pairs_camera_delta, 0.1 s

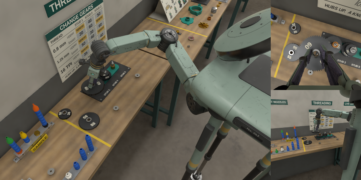R -231 -39 1169, -31 56 77, 24 -73 64, 28. Base. Camera 1015, 0 -65 -76

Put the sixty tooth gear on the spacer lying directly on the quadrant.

position x=+18 y=-45 z=+26 rotation rx=+0.0 ry=+3.0 rz=+3.4 grip=-11 | base forward=+0 left=+0 turn_left=+0.0
